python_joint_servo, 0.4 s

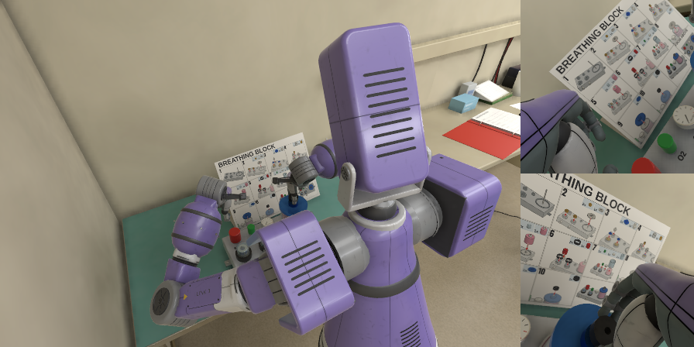R joints 92 29 -92 122 48 -104 115, 414 -57 198, 1 2 -100, 90 -43 0, 31, tips 13 22 124, 24 68 125, 6 68 124, -10 43 56. L joints 44 46 -26 122 51 -86 22, 441 182 212, 0 0 -100, -92 39 0, 19, tips 17 -23 107, 17 -70 108, 6 -44 74, -10 -40 66. Torso joints 530. Base. Camera -256 347 910, 73 -31 -61, -43 -90 -7
right.servo_j([1.611, 0.509, -1.610, 2.126, 0.836, -1.820, 2.009])
right.gripper.move(0.031)
right.move_thumb(0.013, 0.022, 0.124)
right.move_index(0.024, 0.068, 0.125)
right.move_middle(0.006, 0.068, 0.124)
right.move_ring(-0.010, 0.043, 0.056)
left.servo_j([0.765, 0.804, -0.458, 2.129, 0.882, -1.509, 0.377])
left.gripper.move(0.019)
left.move_thumb(0.017, -0.023, 0.107)
left.move_index(0.017, -0.070, 0.108)
left.move_middle(0.006, -0.044, 0.074)
left.move_ring(-0.010, -0.040, 0.066)
torso.move(0.530)
base.move(0.000, 0.000, 0.000)

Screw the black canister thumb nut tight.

right.servo_j([1.677, 0.647, -1.692, 2.209, 0.794, -1.513, 1.683])
right.gripper.move(0.038)
right.move_thumb(0.014, 0.018, 0.124)
right.move_index(0.024, 0.074, 0.125)
right.move_middle(0.006, 0.073, 0.125)
right.move_ring(-0.010, 0.042, 0.058)
left.servo_j([0.763, 0.803, -0.460, 2.129, 0.880, -1.508, 0.378])
left.gripper.move(0.020)
left.move_thumb(0.017, -0.022, 0.106)
